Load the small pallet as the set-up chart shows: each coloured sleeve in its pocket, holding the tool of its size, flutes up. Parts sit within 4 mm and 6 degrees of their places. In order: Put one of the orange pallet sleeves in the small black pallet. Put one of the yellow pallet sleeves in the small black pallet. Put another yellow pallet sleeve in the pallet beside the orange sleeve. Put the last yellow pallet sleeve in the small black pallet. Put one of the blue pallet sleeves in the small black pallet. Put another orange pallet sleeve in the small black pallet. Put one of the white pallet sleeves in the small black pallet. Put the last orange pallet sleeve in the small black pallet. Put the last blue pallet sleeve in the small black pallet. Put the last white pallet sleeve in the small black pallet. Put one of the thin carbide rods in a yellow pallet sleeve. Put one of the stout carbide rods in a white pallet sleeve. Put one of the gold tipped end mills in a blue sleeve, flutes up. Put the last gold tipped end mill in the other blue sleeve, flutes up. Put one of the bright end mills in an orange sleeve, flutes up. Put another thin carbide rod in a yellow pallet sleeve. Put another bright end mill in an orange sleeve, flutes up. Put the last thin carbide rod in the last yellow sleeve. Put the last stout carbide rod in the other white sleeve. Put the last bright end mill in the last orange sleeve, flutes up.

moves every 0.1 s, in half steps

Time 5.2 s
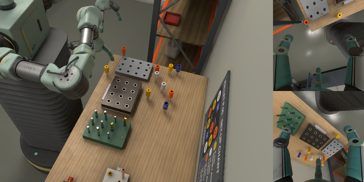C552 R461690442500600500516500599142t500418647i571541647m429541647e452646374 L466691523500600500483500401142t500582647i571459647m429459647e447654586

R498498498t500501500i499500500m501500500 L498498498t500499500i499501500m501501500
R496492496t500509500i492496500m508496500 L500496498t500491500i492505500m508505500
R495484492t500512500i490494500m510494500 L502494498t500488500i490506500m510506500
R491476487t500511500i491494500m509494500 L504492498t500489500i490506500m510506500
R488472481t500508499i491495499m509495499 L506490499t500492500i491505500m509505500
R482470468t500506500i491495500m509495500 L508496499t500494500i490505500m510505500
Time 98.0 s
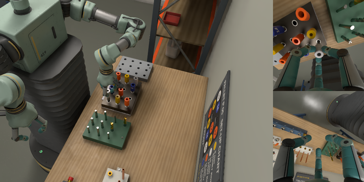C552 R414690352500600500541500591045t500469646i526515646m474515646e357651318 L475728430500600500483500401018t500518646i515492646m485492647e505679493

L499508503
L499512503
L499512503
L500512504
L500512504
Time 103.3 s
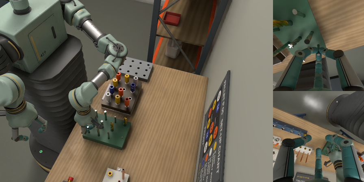C552 R414690352500600500541500591045t500469646i526515646m474515646e357650318 L455740385500600500483500401003t500510646i508495646m492496646e484681449

L499462503t500490495
L500436504
L503404514
L508380527
L517376551e539426530
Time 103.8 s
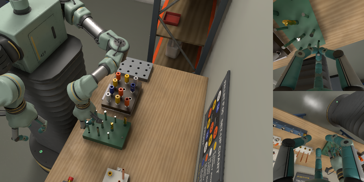C552 R414690352500600500541500591045t500469646i526515646m474515646e357650318 L455728386500600500483500401002t500509646i508495646m492496646e487673449

L527382576
L536404600
L544422616
L548442627
L550458633
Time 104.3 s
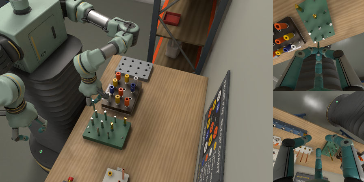C552 R414690352500600500541500591045t500469646i526515646m474515646e357650318 L463709404500600499483499401002t500509646i508495646m492496646e498662464

L552472637e551492624
Re500500500 L552482638
L551490641
L551496641
L551500639i488509492m514506492
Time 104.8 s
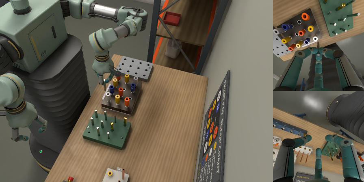C552 R414690352500600500541500591045t500469646i526515646m474515646e357650318 L473706431500600499483499401002t500509646i508495646m492496646e507661490

L551504635
L545520620
L536534600
L523540566
L512536536
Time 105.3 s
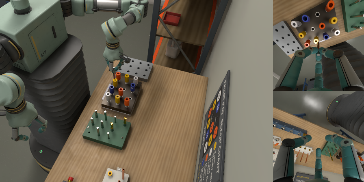C552 R414689353500600500541500591045t500469646i526515646m474515646e357650318 L482710453500600500483500401002t500509646i508495646m492496646e508663516

L504524516
hold
hold
hold
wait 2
L497500503
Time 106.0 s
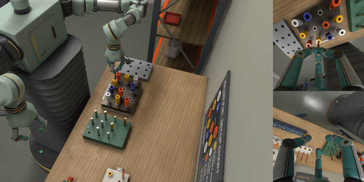C552 R414690352500600500541500591045t500469646i526515646m474515646e357650318 L482714454500600500483500401002t500509646i508495646m492496646e508665519

L494504502
L494506502
L497508503
L499510503
L499512503
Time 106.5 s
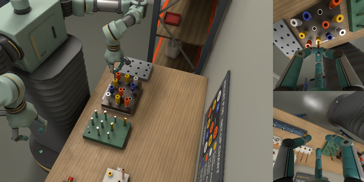C552 R414690352500600500541500591045t500469646i526515646m474515646e357650318 L482715454500600500483500401002t500509646i508495646m492496646e508666519

L499512503
L499512503
L499512503
L499512503
L499512503
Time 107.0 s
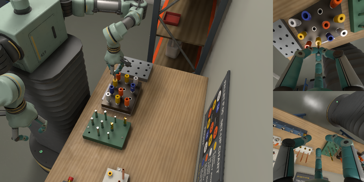C552 R414690352500600500541500591045t500469646i526515646m474515646e357650318 L482718454500600500483500401002t500509646i508495646m492496646e508668519

L499514503
L499514503
L499514503
L499512503
L499512503
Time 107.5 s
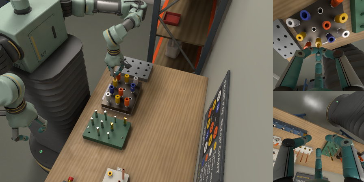C552 R414690352500600500541500591045t500469646i526515646m474515646e357650318 L482721454500600500483500401002t500509646i508495646m492496646e507669519

L499512503
L499512503
L499512503
L499512503
L499508503
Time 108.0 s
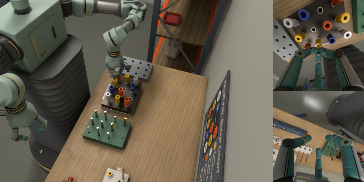C552 R414690352500600500541500591045t500469646i526515646m474515646e357650318 L482724454500600500483500401002t500509646i508495646m492496646e507671519

L499504503
hold
L499498503
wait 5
L499496503t500492495i490507494m512505493
L499490503t500496498i496503497m505502497
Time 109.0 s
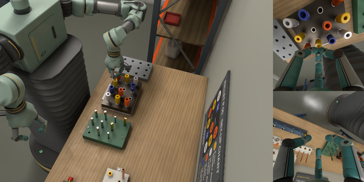C552 R414690352500600500541500591045t500469646i526515646m474515646e357650318 L482724454500600500483500401002t500509646i508495646m492496646e507671519

L499468503t500501500i501500500m499500500
L499444496t500502500i502499500m498499500
L493434471500496500500t500503500i502499500m498499500
L487438437500494500500t500504500i503498500m497498500
L481462400500492500500t500509500i508495500m492495500
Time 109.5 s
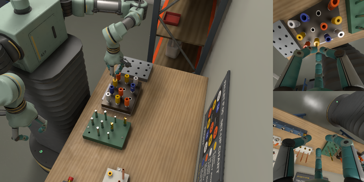C552 R414689353500600500541500591045t500469646i526515646m474515646e357650318 L481716451500600500484500401009t500513646i511494646m489494646e508666514

L478484374500492500500m492495500
L476504357500492500500t500506500
L474516352500492500500e480514351
L474524352497492499500e467524352
L474534358497492499500
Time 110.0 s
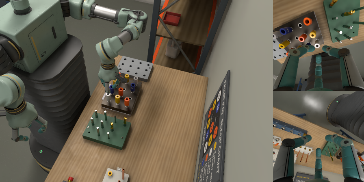C552 R414690352500600500541500591045t500469646i526515646m474515646e357651318 L477716423500600501490501401026t500521646i518489647m482490647e506666486

L476546374497492499500
L481556398497492499500
L486556435497492499500
L494546466497492499500
L496530489
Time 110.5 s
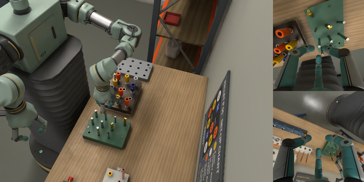C552 R414690352500600500541500591045t500469646i526515646m474515646e357650318 L474726404500600500495500400026t500521646i518489647m481490647e500672469

hold
hold
L499498503500500500500
hold
hold
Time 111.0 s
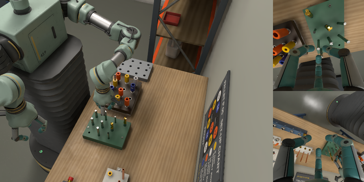C552 R414690352500600500541500591045t500469646i526515646m474515646e357650318 L474728404500600500497500400026t500521646i518489647m481490647e499674469

L499498503
L499508503t500496500i496503500m504502500
L499524503
L499536503t500496500i496503500m504502500
L499536503t500496500i495502500m504502500
L499530503t500496500i495502500m504502500
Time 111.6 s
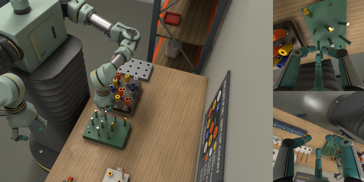C552 R414690352500600500541500591045t500469646i526515646m474515646e357650318 L474732403500600500496500400018t500517646i514492647m485491647e499677469

L499518503t500496500i495502500m504502500
L499510503t500496500i495503500m505503500
Lt500496500i495503500m505503500
Lt500496501i495503500m505503500
Lt500498499i496503498m504502498
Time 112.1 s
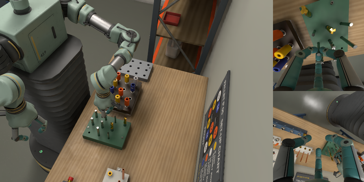C552 R414690352500600500541500591045t500469646i526515646m474515646e357650318 L474735403500600500497500400007t500512647i509495648m490494648e498678469

L497496503t500494496i491505493m509505494
L499494503t500490493i486508489m514508490
L499476503i486508490
L499450503
L504418511i487507492e511454502
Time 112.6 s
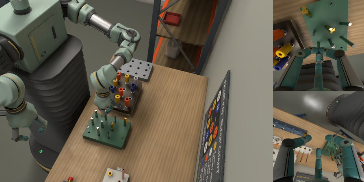C552 R414690352500600500541500591045t500469646i526515646m474515646e357650318 L474733403500600500497500400004t500511646i508496646m491495646e499677469

L514392525
L527384548m512507492
L543388574
L557406594
L569422609
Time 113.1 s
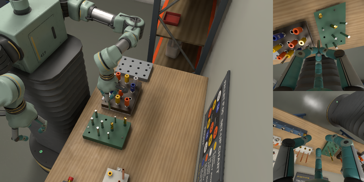C552 R414690352500600500541500591045t500469646i526515646m474515646e357650318 L478715411500600500497500400004t500511646i508495646m491495646e504663478

L574438615
L576450621e527466627
L577460623e517478630
L577468625e508478634
L578476627e501478637
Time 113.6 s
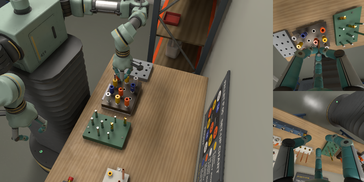C552 R414690352500600500541500591045t500469646i526515646m474515646e357650318 L493704433500600500496500400004t500511646i508495646m491495646e509656503

L579484628e493484633
L573500618
L562520601
L545536573
L525540544
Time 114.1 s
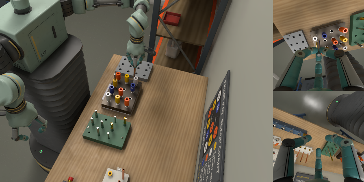C552 R414689353500600500541500591045t500469646i526515646m474515646e356650318 L508704457500600500496500400004t500511646i508495646m491495646e507656526

L510532522
hold
hold
hold
hold
hold
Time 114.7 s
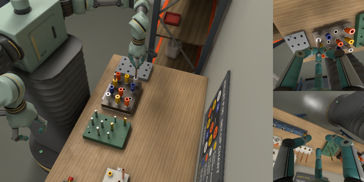C552 R414690353500600500541500591045t500469646i526515646m474515646e357650318 L510709459500600500496500400004t500511646i508495646m491495646e506658529

L498500501
L498502501
L498506501
L499506503
L499508503
L499510503
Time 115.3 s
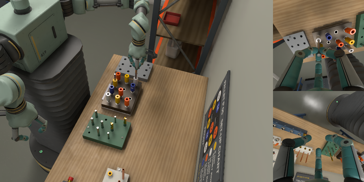C552 R414690352500600500541500591045t500469646i526515646m474515646e357650318 L510710459500600500496500400004t500511646i508495646m491495646e506659529

L499512503
L499512503
L497512503
L497512503
L497512503
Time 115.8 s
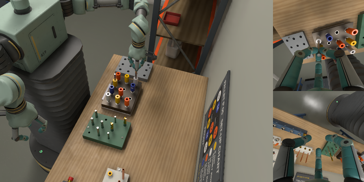C552 R414690353500600500541500591045t500469646i526515646m474515646e357650318 L510713459500600500497500400004t500511646i508495646m491495646e506661529

L499512503
L499512503
L499512503
L499512503
L499512503
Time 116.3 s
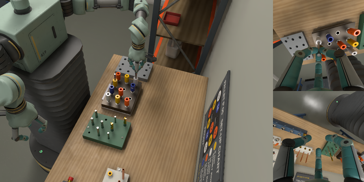C552 R414690353500600500541500591045t500469646i526515646m474515646e357650318 L510716459500600500497500400004t500511646i508495646m491495646e506663529

L499512503
L499512503
L499512503
L499512503
hold
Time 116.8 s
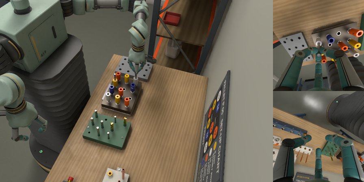C552 R414690353500600500541500591045t500469646i526515646m474515646e357650318 L510719459500600500496500400004t500511646i508495646m491495646e506664529

L498504501
hold
hold
L499498503t500495498i494504497m506504497
L499492503t500501500i499500500m500500501
L499470503t500502500i501499500m499499500
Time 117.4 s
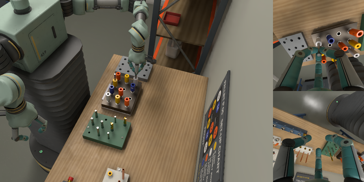C552 R414690352500600500541500591045t500469646i526515646m474515646e357650318 L510719459500600500497500400007t500512646i509495647m490494647e506664529

L497446499t500503500i502499500m498499500
L494434479500502500500t500503499i503498499m497498499
L487438456500504500500t500508500i509495500m493496500
L480462420500506500500t500508500i510494500m491495500
L477486393500506500500t500507501
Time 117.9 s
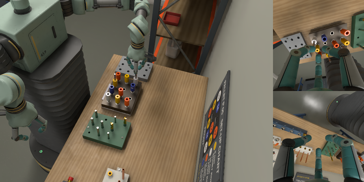C552 R414689353500600500541500591045t500469646i526515646m474515646e357650318 L509710454500600500495500400021t500520646i515491646m484491646e508658523

L474506375500506500500
L474520369500506500500e505522366
L471526368500506500500
L471530368498506501500
L472530369497506499500
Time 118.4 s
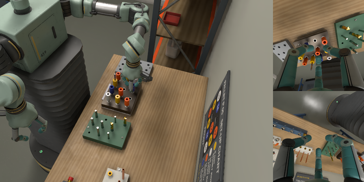C552 R414690352500600500541500591045t500469646i526515646m474515646e357650318 L504713428500600501491501400030t500523646i520488646m480489646e509661497

L472534369497506499500
L473538371499506498500
L473544378499506498500
L476554398499508498500
L482560424
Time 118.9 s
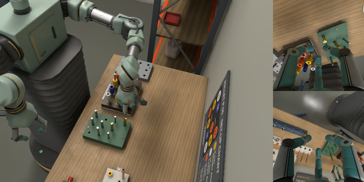C552 R414690352500600500541500591045t500469646i526515646m474515646e357650318 L499721403500600501487501401030t500523646i520488646m480489646e502664473

L489554453497506499500
L494542479497506499500
L497524493
hold
hold
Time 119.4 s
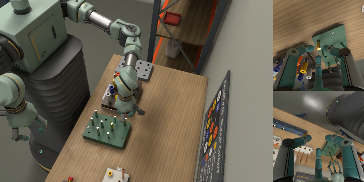C552 R414689353500600500541500591045t500469646i526515646m474515646e357650318 L498730396500600500483500401030t500523646i520488646m480489646e499669467

hold
hold
L497516503t500495500i496503500m504502500e495520498
L497530503e492532497
L498540505t500495500m504502500
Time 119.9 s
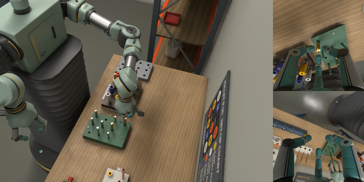C552 R414690352500600500541500591045t500469646i526515646m474515646e357650318 L497732396500600500483500401024t500520647i518490647m482490647e499671467

L499534503t500495500i496502500m504502500
L499524503t500495500i496502500m504502500
L499514503t500495500i496502500m504502500
Lt500495500i496503500m504503500
Lt500495500i496503500m504503500
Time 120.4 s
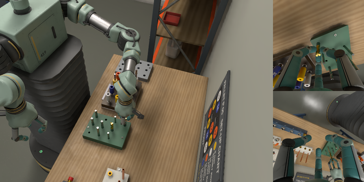C552 R414690352500600500541500591045t500469646i526515646m474515646e357650318 L497737396500600500483500401012t500512647i513493647m487493647e498675467

Lt500500499i498501500m502501500
Lt500497498i494503497m505503497
L499496503t500493495i489506493m511506493
L499488503t500489494i486507491m514507491
L499464503
L498434507
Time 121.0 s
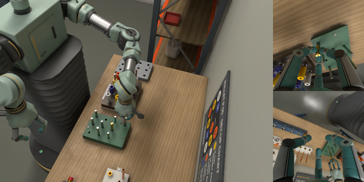C552 R414690352500600500541500591045t500469646i526515646m474515646e357650318 L498735396500600500483500401008t500511645i511494646m488494646e498675467

L501406521t500491496m513506493
L506388543
L510388571
L515398595
L518416615e536452602
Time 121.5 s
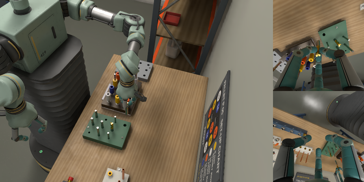C552 R414690352500600500541500591045t500469646i526515646m474515646e357650318 L499717405501600500483500401008t500511646i511494646m488494646e503662475

L520430627501500502500e533462616
L521442633e527474622
L522450637
L520462638
L521474633
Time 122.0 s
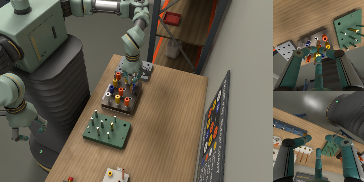C552 R414690352500600500541500591045t500469646i526515646m474515646e357650318 L504706432500600499483499401008t500511646i511494646m488494646e509656500

L516498616
L511518592
L507532559
L504532533
L501522513
